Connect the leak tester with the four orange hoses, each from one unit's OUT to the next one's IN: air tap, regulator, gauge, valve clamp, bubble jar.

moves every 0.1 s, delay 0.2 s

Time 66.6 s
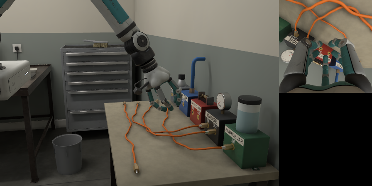C514 R529567479549587501522486597039t500472647i527491647m516522647r484522647l474491647e429438464

R494500518511530507500
R495500518510530507500
R495499518509530506500
R495499518509530506500
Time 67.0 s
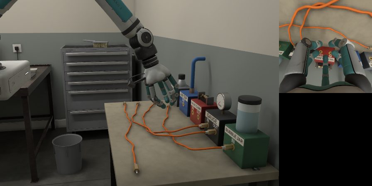C514 R526568487538592497563476574039t500472647i527491647m516522647r484522647l474491647e430439469

R495499518509531506500
R496499519508531506500
R497499519507531506500
R497500519506531506500
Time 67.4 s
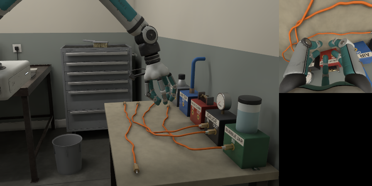C514 R524567496527596494591476534039t500472647i527491647m516522647r484522647l474491647e432442473

R496499518506531506500
R496499519506531506500
R497499520505531506500
R497500521503531506500
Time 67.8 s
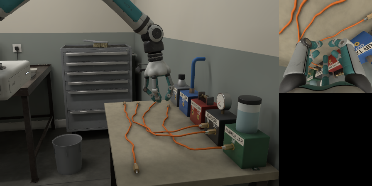C514 R522568504515599493598484488039t500472647i527491647m516522647r484522647l474491647e434446478

R497500522503532507500
R498499523503532507500
R499500523502531506500
R499501526501531506500
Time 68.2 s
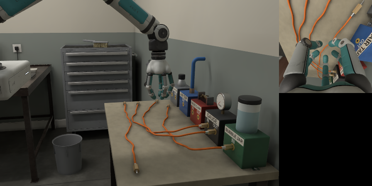C514 R520568514501600494582495443039t500472647i527491647m516522647r484522647l474491647e438453482

R500502528500530507500
R502504527500527506500
R504506524500524505500
R506506518501518503500
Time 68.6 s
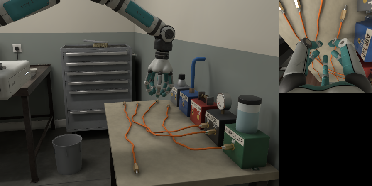C514 R520569526489599496549502413039t500472647i527491647m516522647r484522647l474491647e442462487

R508506511501511501500
R506504505501506499500
hold
R500499499
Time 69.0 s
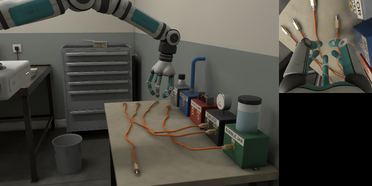C514 R522572534485599500527504404039t500472647i527491647m516522647r484522647l474491647e446473491

hold
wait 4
R499499498
R499499497
hold
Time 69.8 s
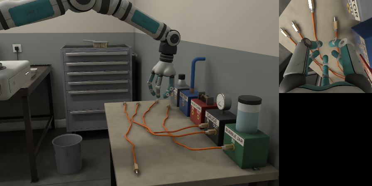C514 R523572534486599500526504404039t500472647i527491647m516522647r484522647l474491647e446473491

hold
hold
R498501501500501500500t500497500i503499500m502503500r498503500l497499500
R497503502500502500500t500494500i506498500m504505500r496505500l494498500
R497504503500503499500t500491500i509497500m506508500r494508500l491497500
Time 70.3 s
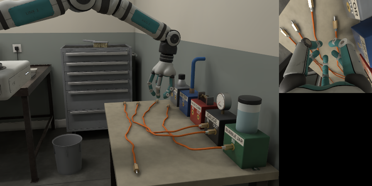C514 R523572533486599500526504404039t500472647i527491647m516522647r484522647l474491647e446473491

R498503502500503498500t500489500i510497500m507509500r493509500l489497500
R498503501500503498500t500489500i511497500m507510500r493510500l489497500
R499504501501504499500t500489500i511496500m507510500r493510500l488496500
R499504501501504499500t500489500i511496500m507509500r493510500l489496500
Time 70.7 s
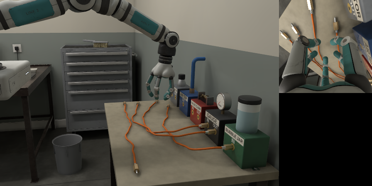C514 R522574535487599501523504403057t500463647i534489647m521529647r479529647l466489647e446473491

R500504501500503499500t500489500i511496500m507509500r493509500l489496500
R500506502500503499500t500489500i511496500m507509500r493509500l489496500
R501508502500502499500t500489500i512496500m507510500r493509500l488496500
R503508501t500489500i511497500m507509500r493509500l489497500
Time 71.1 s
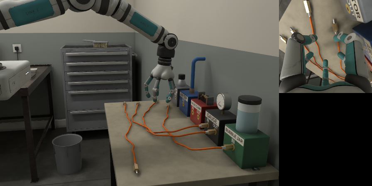C514 R522576536489599502517504402085t500449647i547484647m529540647r471541647l453484647e446473492

R504509500i508498500
R502513500
R500515499
R499514499
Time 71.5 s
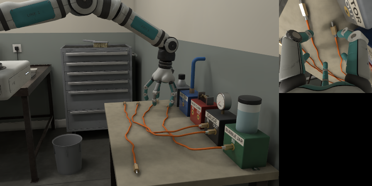C514 R524581537489599502516503401111t500436647i560481647m537551647r463551647l440481647e447477493

R499509499m500501500
R498506499
R497503499
R493501499
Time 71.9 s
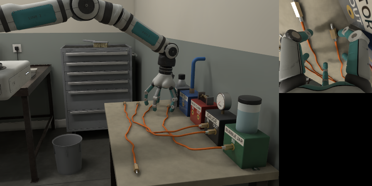C514 R524587537489599502516504401113t500435647i562480647m538552647r462552647l439480647e448481493

R487500499
R483500499m499500500
R482500499
R483500499m498499500
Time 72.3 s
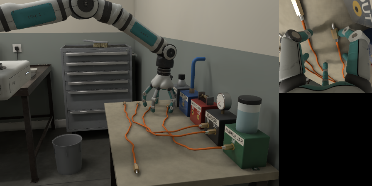C514 R521588537490599502516503401114t500435647i562480647m540553647r462552647l439480647e447478493

R484500499i499500500
R489499499
R495497499m498499500
R499491499m498499500
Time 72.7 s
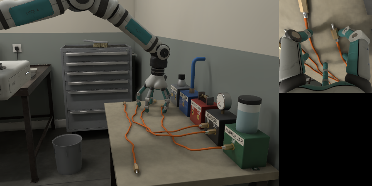C514 R515588537490599502516503401114t500435647i563480647m539553646r462552647l439480647e444472494

R500486499m499500500
R500489498m501500500
Rm501500500
hold
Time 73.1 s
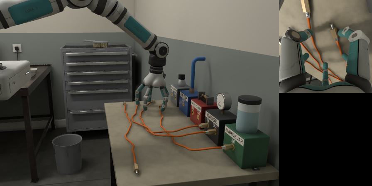C514 R514585537490599502516504401113t500435647i562480647m537552646r462552647l439480647e444470493

hold
R499498499m499500500
R499494499500501500500t500504500i496501500m497497500r502498500l503501500
R500491500500502499500t500507500i493502500m496494500r504495500l506502500
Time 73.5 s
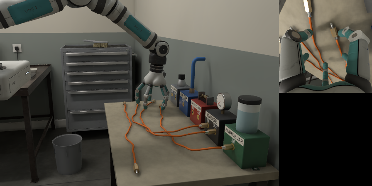C514 R514584537489599502516504401113t500435647i562480647m538552647r462552647l439480647e444469493

R501489500500504498500t500510500i491503500m494492500r506492500l509503500
R501489499500505498500t500509500i490503500m494491500r507491500l510503500
R501490499500505498500t500508500i489503500m493490500r507491500l511503500
R502491500500506498500t500509500i489504500m493490500r507491500l511503500
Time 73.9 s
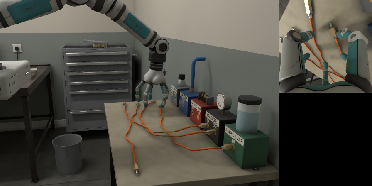C514 R514581537491600502512503401101t500441647i556482647m534547647r465548647l444482647e443467493

R503492500500506498500t500510500i489504500m493490500r507491500l512504500
R503493500500506499500t500511500i489504500m493491500r507490500l512504500
R503494499500506499500t500511500i488504500m493491500r507490500l512504500
R503494499500505498500t500511500i488504500m493490500r507490500l511504500
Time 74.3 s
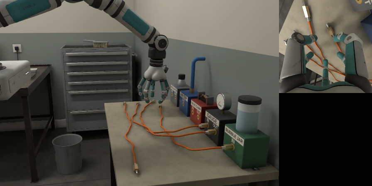C514 R515578537494600503504503400076t500453647i544486647m526536647r473537647l457486647e441465492

R504494500500505498500t500511500i489503500m494491500r507491500l506502500
R504494501500506498500t500506500i495501500m497496500r504495500l506502500
R505495501500506498500t500506500i496501500m498497500r503496500l505502500
R506495500501505498500t500508497i490503496m494491496r507490495l512504495
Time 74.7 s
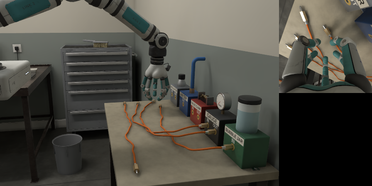C514 R517576537496600503496503400048t500467647i530490647m518525647r481526647l469490647e441464492

R507495500501505498500t500502500i498501500m499499500r501499500l502501500
R508495500500504498500t500501500r499501500l499500500
R506497501500503499500t500498501
R505498500
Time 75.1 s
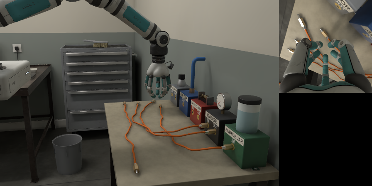C514 R520574538499600504488504401031t500475646i523493645m514519645r487518645l478493645e441464492

R503498499
hold
R499498499500500499500
hold
